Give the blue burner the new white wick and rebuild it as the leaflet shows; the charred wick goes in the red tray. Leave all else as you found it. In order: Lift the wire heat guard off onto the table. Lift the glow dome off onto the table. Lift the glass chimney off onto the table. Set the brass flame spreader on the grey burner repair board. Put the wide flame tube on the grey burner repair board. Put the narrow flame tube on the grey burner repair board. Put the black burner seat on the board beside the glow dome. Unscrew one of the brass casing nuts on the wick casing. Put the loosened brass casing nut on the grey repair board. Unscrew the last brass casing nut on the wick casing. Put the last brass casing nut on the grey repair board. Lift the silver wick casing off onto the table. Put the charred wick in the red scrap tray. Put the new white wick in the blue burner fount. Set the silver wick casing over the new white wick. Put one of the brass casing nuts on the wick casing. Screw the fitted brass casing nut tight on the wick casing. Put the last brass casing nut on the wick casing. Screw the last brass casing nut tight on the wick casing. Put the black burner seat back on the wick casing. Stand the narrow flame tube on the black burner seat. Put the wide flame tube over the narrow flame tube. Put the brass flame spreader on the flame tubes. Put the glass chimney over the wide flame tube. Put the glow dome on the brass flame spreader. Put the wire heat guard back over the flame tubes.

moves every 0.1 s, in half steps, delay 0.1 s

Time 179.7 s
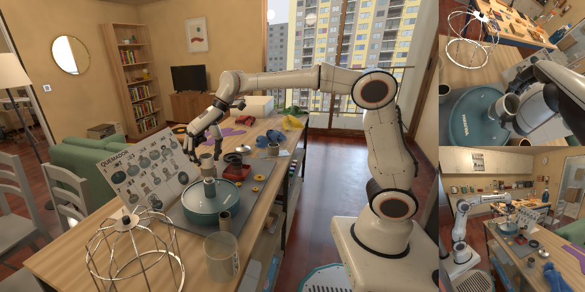C524 R479596434500600500404500472048t521527677i534597678m509598678r486561579l469560572e603536404

R501522496501500501500
R501518499
R501516499
R503514500
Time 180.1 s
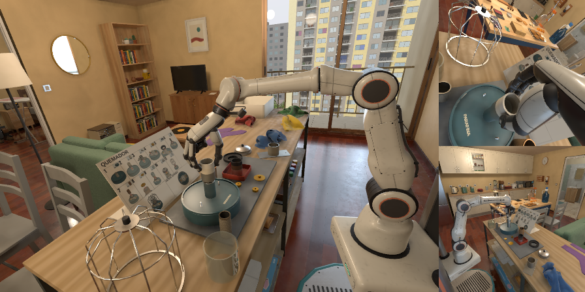C524 R479601433500600500404500472048t521527677i534597678m509598678r486561579l469560572e603536403

R503512500
R503520500
R503532500
R503544500
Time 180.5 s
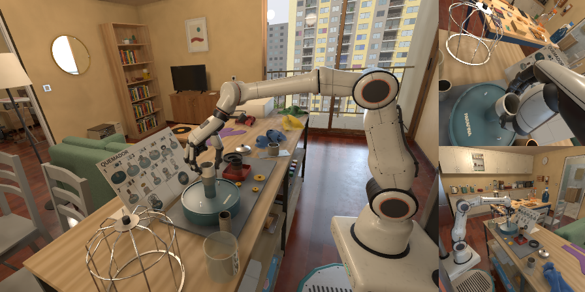C524 R479606433499600501404500472048t521527677i534597678m509598678r486561579l469560572e603536403

R503548500
R503544500
R503536500
R503532500
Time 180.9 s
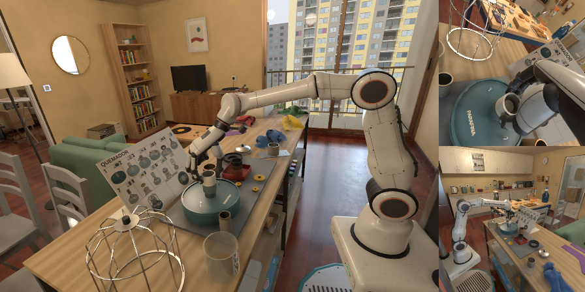C524 R479615433500600500404500472048t521527677i534597678m509598678r486561579l469560572e602536404

R503526500
R501514499
hold
hold
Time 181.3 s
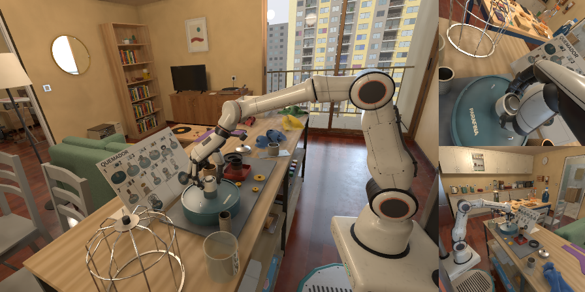C524 R479620433499600500404500472048t521527677i534597678m509598678r486561579l469560572e601536404

R503500500
Rt501511499i499494499m500496499
Rt500504500i500498500m500499500
R504498498t500499500i500501500m500501500
Rt500499500i500501500m500501500
R501498499t500498500i500502500m500502500
Rt500498500i500502500m500502500
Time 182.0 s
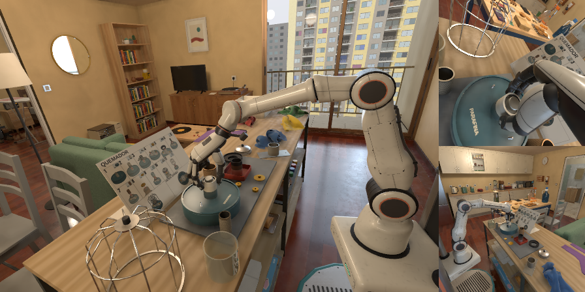C524 R479620433499600500404500472053t521525677i534599679m509600678r486561579l469560572e601536404

R503492500t500495500i500507500m500507500r500499502l500499502
R503476500t500491500i500514500m500512500
R501458501t500487500i500517500m500516500r500497508l501497507
R503442503i500513500m500513500r500498506l502496506
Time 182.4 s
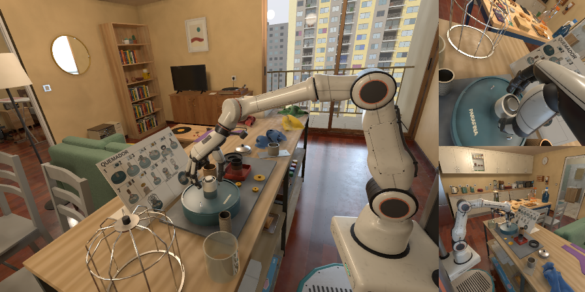C524 R479616433499600500404499472076t521516677i534613679m509613678r486559583l469558575e602536404

R510436509500502500500t500496500l501498507
R526450531500506500500t500501500r500500503l501500505
R544476556500510500500
R559500575499514499500r500500503l501500503
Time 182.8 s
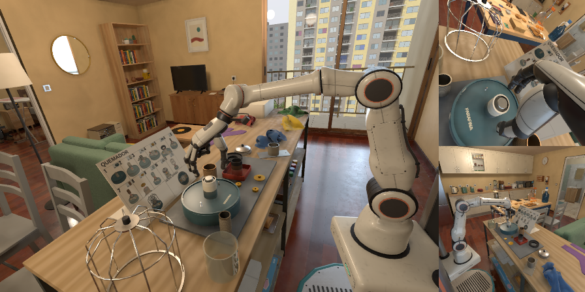C524 R484606440499600501403499477086t521513677i534620679m509620678r486558589l470556583e606535403

R567510584499516499500r500500503
R570516587501516499500r500500503
R569516584501516499500r500500503
R565516577501516499500
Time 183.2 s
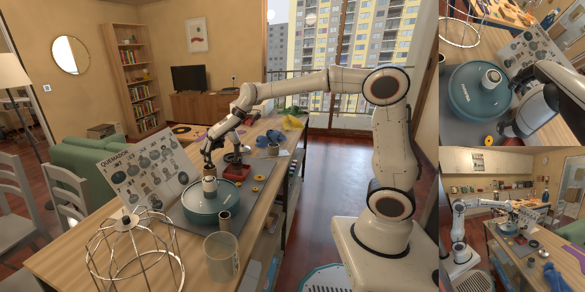C524 R497608456499600500401499487086t521513677i534620679m509620678r486558592l470555585e611534403

R559516575501514499500
R557516571500512497500
R557516571500514497500
R556516569501514499500
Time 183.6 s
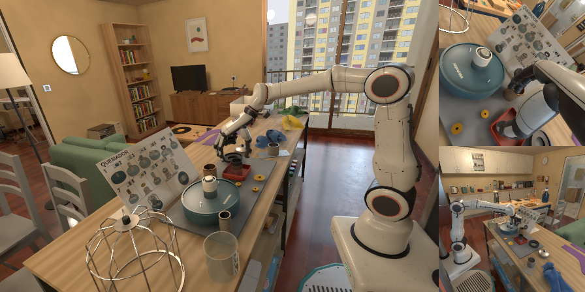C524 R511612474499600499400499499086t521513677i534620679m509620678r486558594l470556585e614533405

R556516569503514497500
R557516571503514497500
R556514569501514499500
R556514569501512499500
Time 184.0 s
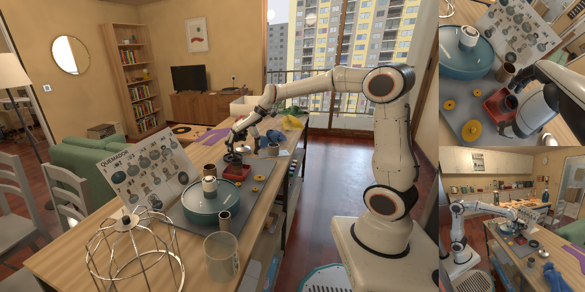C524 R522616487499600500400499508086t521513677i534620679m509620678r486558594l470556585e615534407

R554514568501512499500
R556516569501514499500
R556514569501514499500
R556514569501514499500
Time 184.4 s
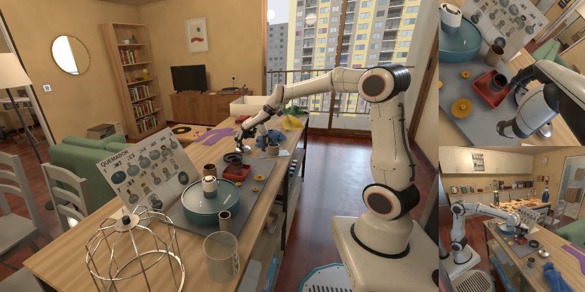C524 R535619504499600500402499519086t521513677i534620679m509620678r486558594l470556585e615535413

R554514568501514499500
R556516569501514499500
R555516571501514499500
R556516569501514499500
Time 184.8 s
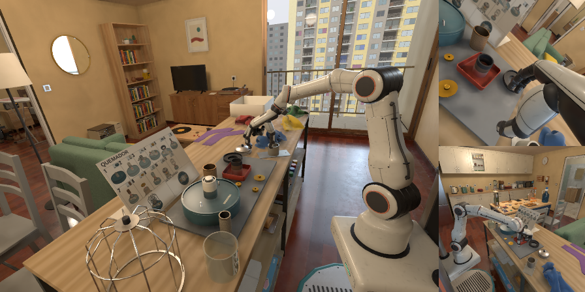C524 R546622518499600499404500528086t521513677i534620679m509620678r486558594l470556585e615536419

R556514569503512500500
R554514568503512500500
R556514569501514499500
R554514568501514499500
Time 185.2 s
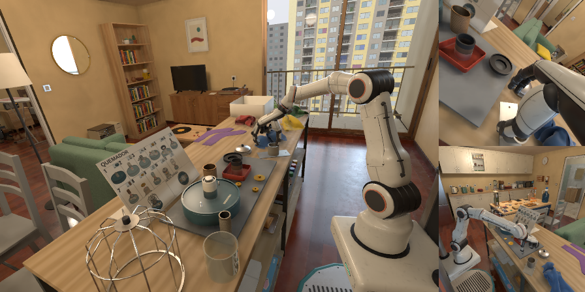C524 R560626535500600499408500539086t521513677i534620679m509620678r486558594l470556585e617541430

R551512565503512500500
R541510550503510500500
R529506534501508499500
R513502515
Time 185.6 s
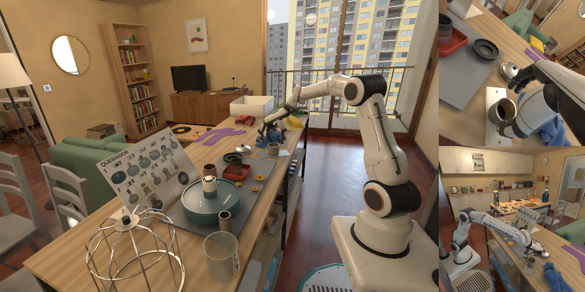C524 R568629546499600499411500545086t521513677i534620679m509620678r486558594l470556585e618544436

hold
R500498497503500500500
hold
hold
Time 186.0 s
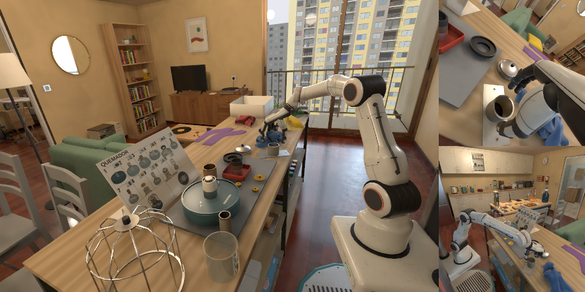C524 R570629548500600500411500546086t521513677i534620679m509620678r486558594l470556585e618544437

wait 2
R498498496
hold
R497498497
hold
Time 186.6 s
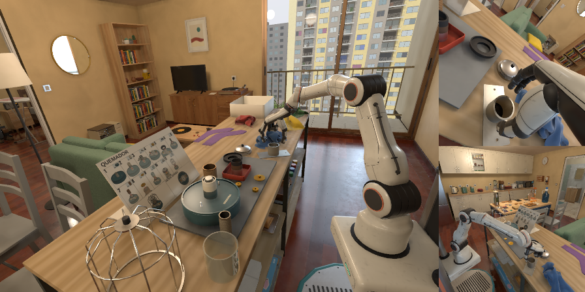C524 R569629547500600500411500546086t521513677i534620679m509620678r486558594l470556585e618544437

hold
hold
R501510499t501504500i500497500m499495500
R501522499
R500534497t500504500i500496500m500495500
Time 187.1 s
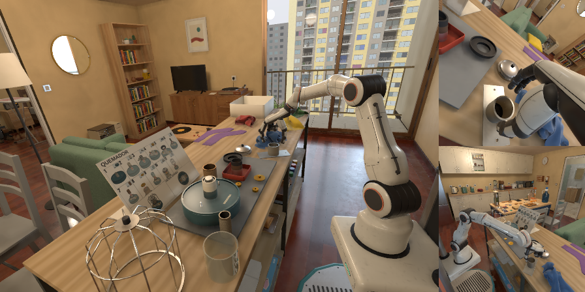C524 R569631547500600500411500546081t521515677i534618679m509618678r486558594l470556585e618545438

R500538497t500504500i500496500m500494500
R500532497t500504500i500496500m500494500
R500524497t500504500i500495500m500494500
R501510499t500504500i500495500m500494500
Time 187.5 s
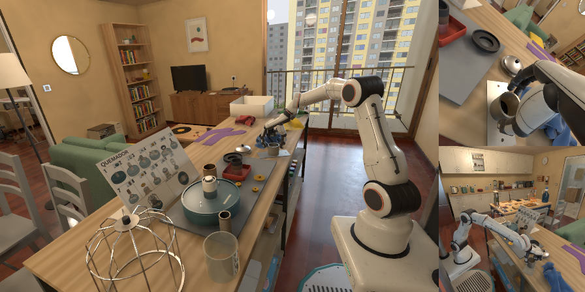C524 R569639547500600500411500546070t521520677i534613679m509610678r486558594l470556585e618546439

Rt500504500i500494500m500494500
Rt500504500i500493500m500494500
R500498497t500500499i500493499m500499499
Ri500493499
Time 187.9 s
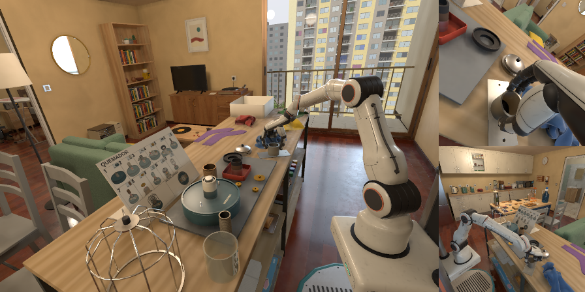C524 R569640547500600500411500546061t522523677i534606679m509605679r486558594l470556585e618546439

Rt500504499i500497499m500497499
Rt500511499i499496499m500494499r500500497l500500498
Rt501517499i499494499m500492499r500500496l501500496
Rt501518498i499493499m500492498r500500496
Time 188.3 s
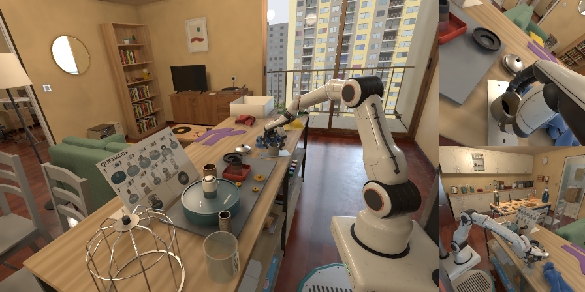C524 R569640547500600500411500546058t521523676i534603678m509603678r486558591l470556583e618546439

Rr500500496l501501496
R499496499t501516498i499492499r500500496l501501496
R499482499r500501496
R498464496r500501496l500501497
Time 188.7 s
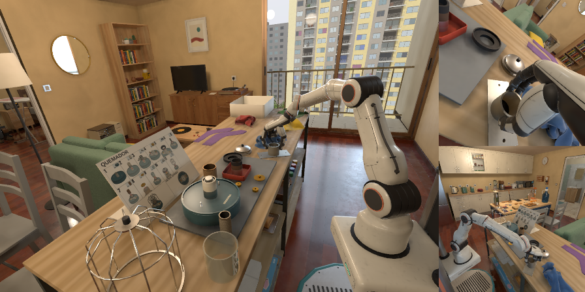C524 R569639547500600500411500546058t521524677i534603678m509603678r486557587l470557578e618546439

R486448479500496500500
R471442460500490500500r499501496l500501497
R455444440500484500500
R445446429500482500500r499501497l500501497
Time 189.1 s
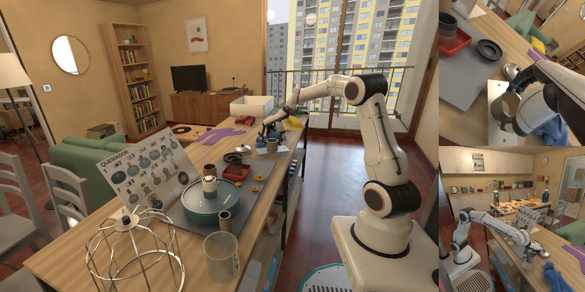C524 R563628540500600500408499540058t521524677i534603678m509603678r486559582l470558574e617542432

R441450422500480500500
R439452421499478499500r500502498l500501499
R438456420497478500500
R438456420497480500500
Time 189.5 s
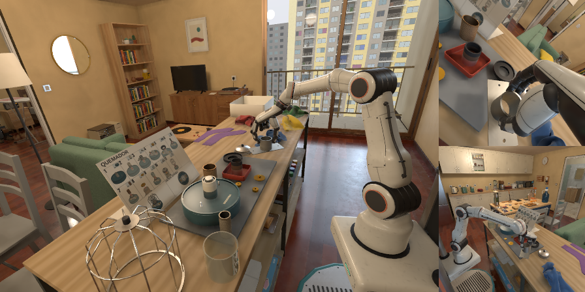C524 R550618523500600501403500525058t521524677i534603678m509603678r486560579l469559572e616538422

R439458418497480500500
R436458418499478501500
R436460418499478501500
R436462418497478500500
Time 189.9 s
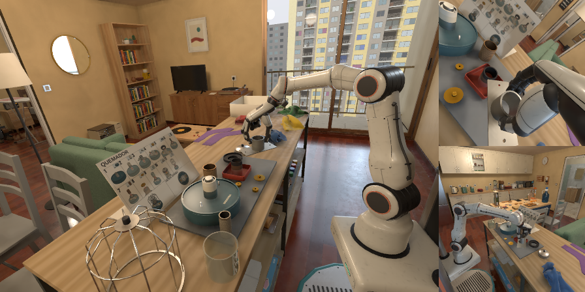C524 R536609506500600501400500510058t521524677i534603678m509603678r486560579l469559572e615535415

R436464418497478500500
R436464418499478501500
R438464417499478501500
R438464417499478501500
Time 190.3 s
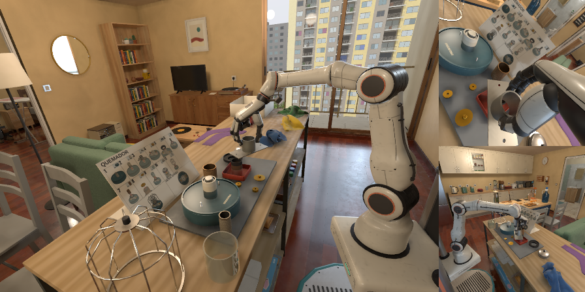C524 R522602488500600501400501493058t521524677i534603678m509603678r486560579l469559572e613535410

R435466417497478500500
R436464418497480500500
R436464418497480503500
R439466418497478503500
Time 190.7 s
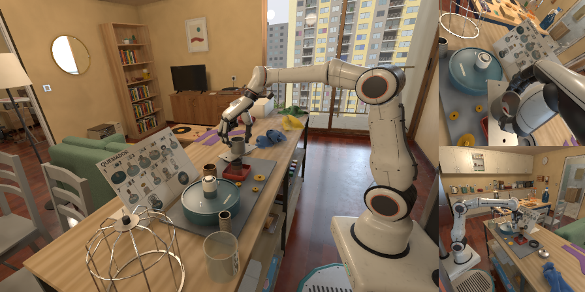C524 R508595471501600501403501478058t521524677i534603678m509603678r486560579l469559572e610535408

R438466420499478501500
R436466418499478501500
R436464418499480501500
R438466420499480501500
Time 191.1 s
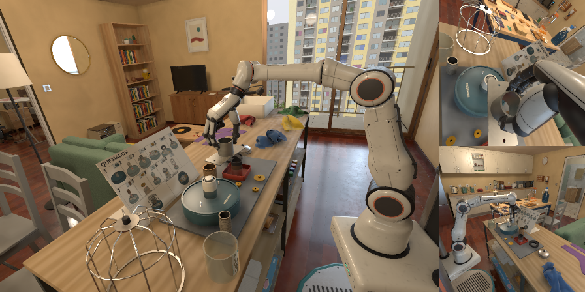C524 R494588453501600501408501462058t521524677i534603678m509603678r486560579l469559572e604536409

R438468420497478503500
R441474422497478503500
R453488436499484501500
R467504454499488501500
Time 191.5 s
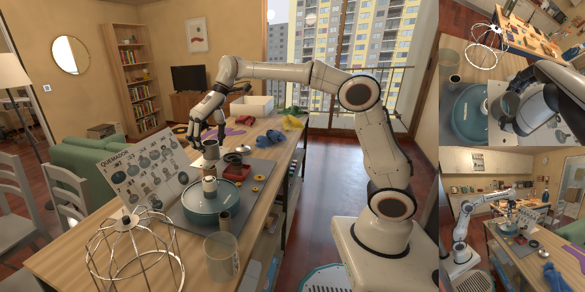C524 R481583437501600501414501448058t521524677i534603678m509603678r486560579l469559572e595539409

R483518477
R497526494
R503516500
hold
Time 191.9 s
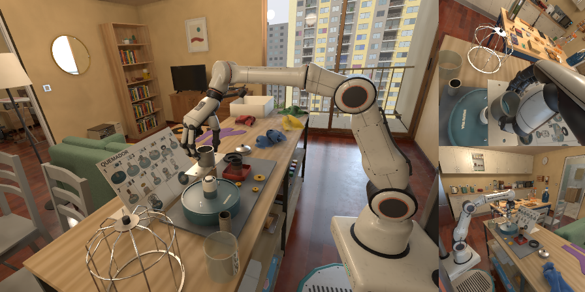C524 R479588434500600500416500446058t521524677i534603678m509603678r486560579l469559572e594539409

hold
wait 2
R503498500t502516498m500491497r500501500
R503506500
R503518500
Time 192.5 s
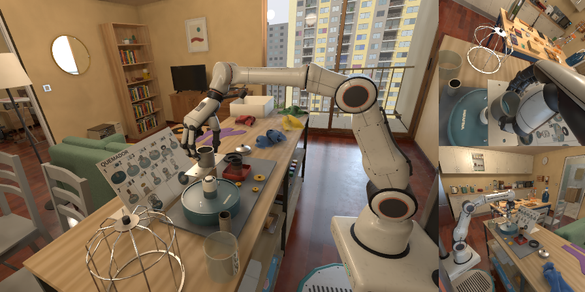C524 R479588434500600500416500446058t522524677i534603678m509603678r486561579l469559572e595539409

R503534500
R501550499
R503550497
R503538497
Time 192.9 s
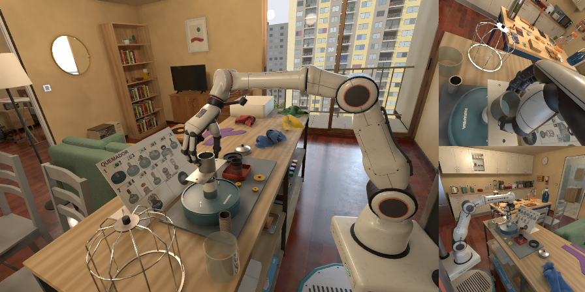C524 R479595434500600500416500446058t522524677i534603678m509603678r486561580l469559572e595539408

R504524498
R503518500
R503514500
R501510499
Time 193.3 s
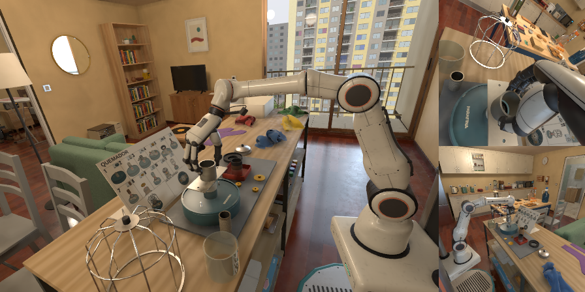C524 R479603433500600500416500446058t522524677i534603678m509603678r486561580l469559572e596539408

R503516500
R501528501
R501540501
R503548500
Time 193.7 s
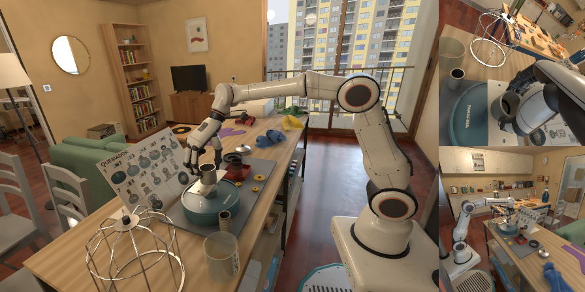C524 R479608433500600500416500446058t522524677i534603678m509603678r486561580l469559572e595539408

R503548500
R503544500t500516498
R503538500
R503532500
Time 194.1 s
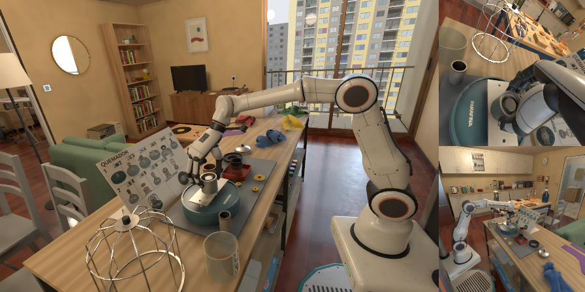C524 R479619433500600500416500446058t522524677i534603678m509603678r486561580l469559572e594539409

R503522500
hold
hold
hold
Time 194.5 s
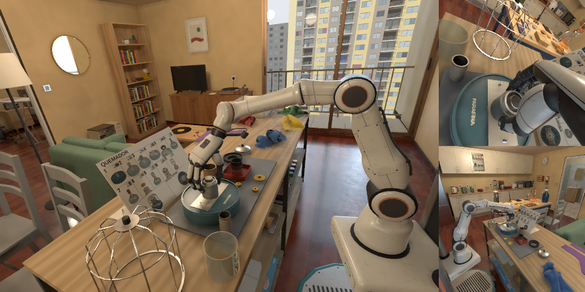C524 R479623433500600500416500446058t522523677i534603678m509603678r486561580l469559572e594539409

Rt500508499i500497499m500496499
R503500497t500501500i500500501m500500501
R503498497500500500500t500499500i500501500m500501500
Rt500499500i500502500m500501500
Rt500498500i500502499m500502499
R503494500t500498500i500503500m500503500
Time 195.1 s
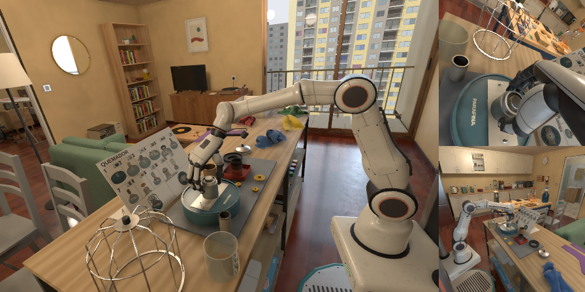C524 R479623433500600500416500446063t521521677i534605678m509605678r486561580l469559572e594539409

R503480500t500493500i500510500m500510500r500497504l501498503
R501466501t500496500m500508500r500496505l501497505
R501460501t500499500r500498508l501497508
R500464500t500502500m500501500r500499505
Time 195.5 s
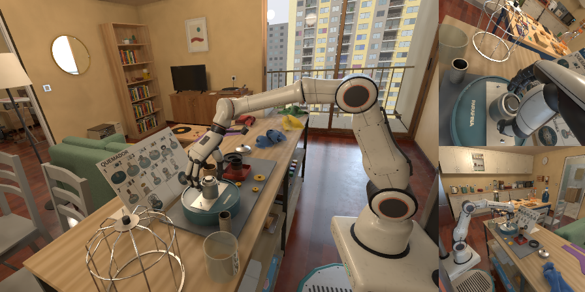C524 R479617433500600500416500446077t521516677i534614678m509614678r486557586l469556578e595539409

R501478499l500500504
Rr500500503l500500503
R503498500i499500500r500500503
Rr500500503l501500502
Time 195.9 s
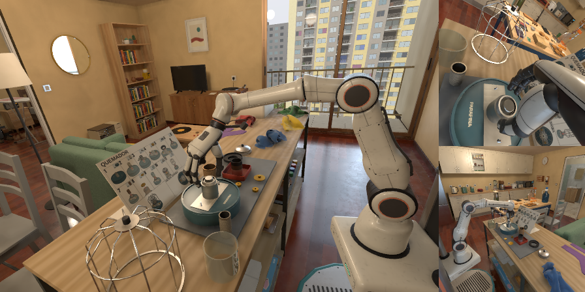C524 R479615433500600500416500446075t521518677i534615678m509614678r486557591l469556583e595539408

Rr500500503
hold
R504498501
hold
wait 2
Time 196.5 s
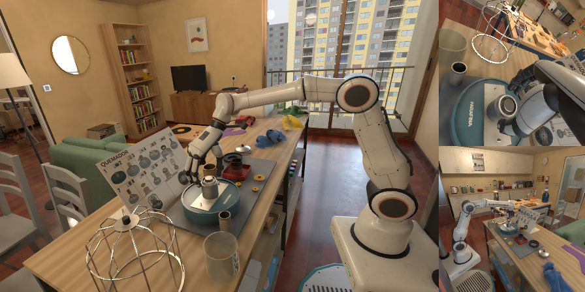C524 R479615433500600500416500446075t521518677i533615678m509614678r486557593l470556584e595539408

R507480507500504500500t500506500i500494500m500495500
R515464513500510500500t500511500i500489500m500489500
R525458523500518500500t500512500i500488500m500488500
R534466534500526500500t500511500i500489500m500489500
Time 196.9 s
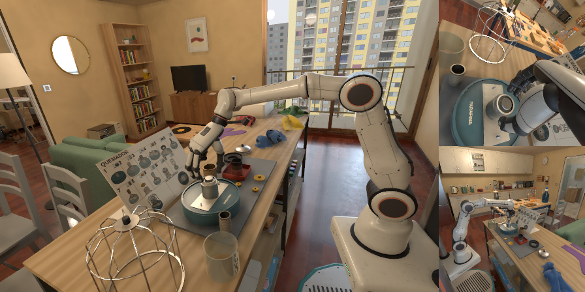C524 R482609436500600500412500453055t521528677i533604678m509604678r486557593l470556584e599537407

R540480542500532500500t500508500i500494500m500495500
R546498547500536500500t500503500i500496500m500496500
R548518549503538500500m500499500
R548532549503538500500t500505499i500496499m500496499r500500499l500500499
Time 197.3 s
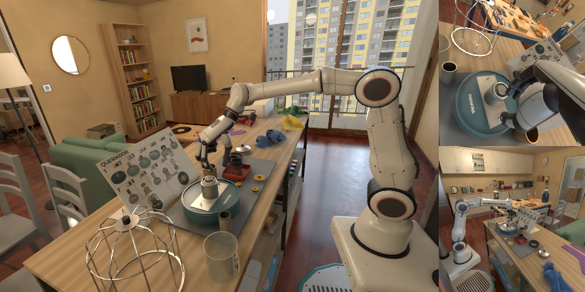C524 R490608445500600499403500474042t521535677i533597678m509598678r486557593l470556584e606535405

R548542549501536499500t500501500i501500500m500499500r500500501l500500501
R548552549501536499500i500501500l500500501
R546562547503536500500
R546568547503536500500m500501500
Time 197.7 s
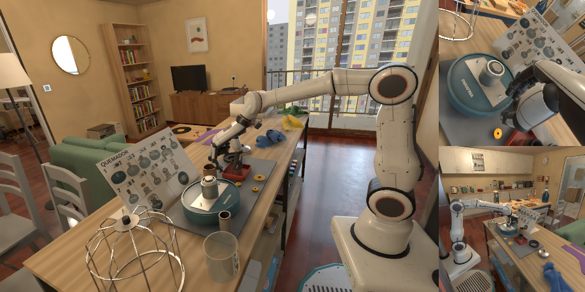C524 R501620457500600499400500506039t521536677i533597678m509596678r486557594l470556585e615533401

R543574545503534500500
R540578539503530500500
R530562527503522500500
R518542516503514500500
